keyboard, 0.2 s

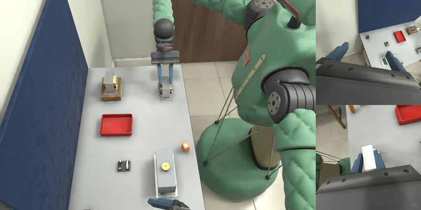R 33 783 707, 4 70 -71, -100 0 -6, 31. L -33 543 98, -64 69 32, 44 0 90, 110. Camera 852, 0 80 60, 100 0 0

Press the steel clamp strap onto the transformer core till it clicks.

R> f4 x12
